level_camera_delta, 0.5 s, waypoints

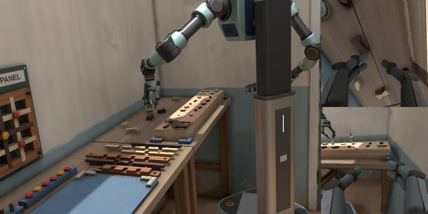R 544 459 2176, -94 21 25, 26 0 97, 58, tips 0 -38 146, 12 37 147, -12 37 147. L -88 438 1871, 0 100 0, 72 0 -70, 31, tips 0 25 145, 12 -23 147, -12 -24 147. Base. Camera 534, -2 23 97, 100 9 0

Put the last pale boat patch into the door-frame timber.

R499500500500500500499t500500500i500500500m500500500 L335527430500491499501t500500500i500500499m500500500
